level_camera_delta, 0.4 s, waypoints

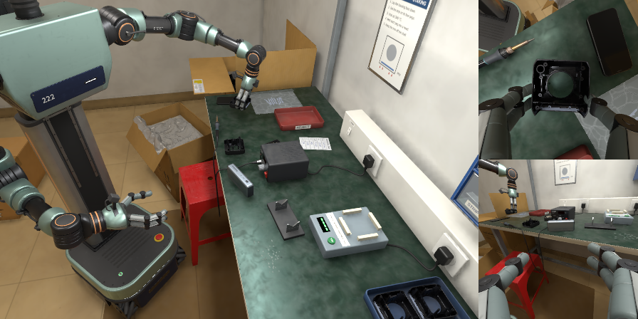R -261 687 618, 80 21 57, 58 0 -82, 90, tips 0 -54 145, 12 53 147, -12 53 147. L 14 695 1251, -23 97 10, 39 0 92, 74, tips 0 49 145, 12 -42 147, -12 -42 147. Camera 773, -1 64 77, 100 1 0

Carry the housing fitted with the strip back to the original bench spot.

R500500500500500500501t500499500i500500500m500501500 L498544515501507502485t500482499i500514499m500514499
